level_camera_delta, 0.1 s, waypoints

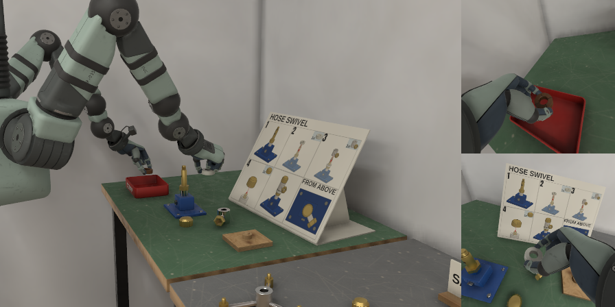R -56 293 1238, -12 80 59, 98 -1 21, 17, tips 12 19 104, 12 60 105, 5 38 53, -8 36 47. L -268 368 1546, 47 87 -13, -26 0 -96, 18, tips 12 -18 104, 13 -58 105, 5 -38 53, -9 -36 47. Base. Camera 442, 0 20 98, 100 -1 0

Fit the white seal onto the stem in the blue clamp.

R450495565500486501485t502519495i503481494m500500500r500500500 L500499500500501500486t502480495i503520494m500500500r500500500 B500500500
